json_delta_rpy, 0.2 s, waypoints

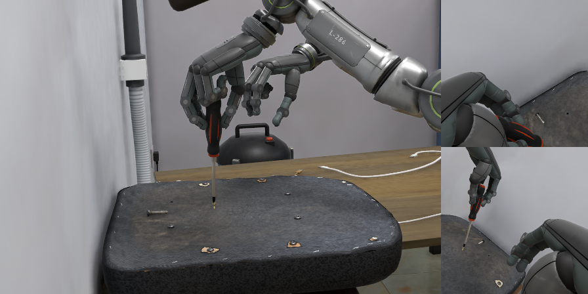R 828 -82 374, 27 41 -87, 70 54 47, 44, tips 18 24 148, 28 86 149, 8 86 149, -12 48 79, -26 47 71. L 897 181 416, 9 1 -100, -96 -26 -9, 19, tips 17 -37 147, 28 -72 148, 7 -76 148, -12 -49 68, -26 -49 61. Camera 677 1450 672, 16 -96 -23, -99 -15 -4

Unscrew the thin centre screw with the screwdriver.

{"right": {"position": {"x": 0.5, "y": 0.0, "z": -0.5}, "thumb": {"thumb_x": -0.1, "thumb_y": -0.2, "thumb_z": 0.0}, "middle": {"middle_x": 0.0, "middle_y": 0.6, "middle_z": -0.7}, "ring": {"ring_x": 0.0, "ring_y": 0.1, "ring_z": -0.7}, "little": {"little_x": 0.2, "little_y": 0.0, "little_z": 0.0}}, "left": {"position": {"x": -14.2, "y": -3.2, "z": -5.1}, "rotation": {"roll": -0.6, "pitch": -0.2, "yaw": 29.5}, "grip": 0.04, "thumb": {"thumb_x": 3.3, "thumb_y": -23.9, "thumb_z": -8.0}, "index": {"index_x": -1.8, "index_y": 9.2, "index_z": -2.7}, "middle": {"middle_x": -0.5, "middle_y": 12.8, "middle_z": -4.6}, "ring": {"ring_x": 0.0, "ring_y": -1.8, "ring_z": -1.7}, "little": {"little_x": 0.6, "little_y": 0.2, "little_z": 0.0}}}
